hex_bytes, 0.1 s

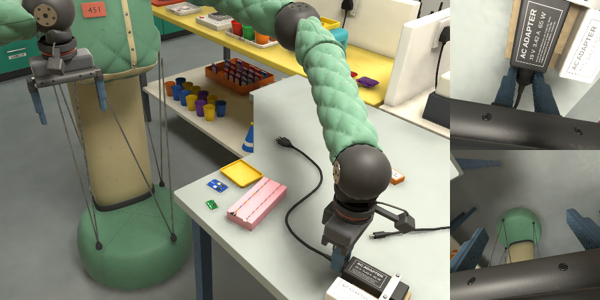R -315 413 745, 0 100 0, -88 0 -48, 110. L 220 603 515, 0 100 0, -64 1 -77, 23. Camera 639, 0 57 82, 100 0 0

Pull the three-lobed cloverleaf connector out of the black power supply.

8067FB8028008008000007ED801804800800800FFB
